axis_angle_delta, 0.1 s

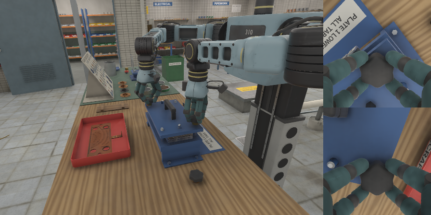R 474 -100 994, 0 0 -100, 95 30 -1, 18, tips 19 -17 129, 19 17 130, -19 18 130, -19 -18 130. L 353 115 994, 0 0 -100, 64 77 0, 19, tips 19 17 129, 19 -18 130, -19 -18 130, -19 18 130. Base. Camera 600 641 1291, -22 -89 -41, -97 25 -3

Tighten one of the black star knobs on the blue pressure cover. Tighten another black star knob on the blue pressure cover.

right position: 0.0 0.0 0.1; rotation: 0.00 0.00 -1.00 39.0; gripper: 0.3; thumb: -0.1 2.1 -1.0; index: 0.0 -3.3 -1.9; middle: 0.0 -3.3 -1.9; ring: 0.0 3.3 -1.9
left position: 0.0 0.1 0.1; rotation: 0.00 0.00 -1.00 38.5; gripper: 0.3; thumb: -0.1 -2.0 -0.9; index: 0.0 3.3 -1.8; middle: 0.0 3.3 -1.8; ring: 0.0 -3.2 -1.8
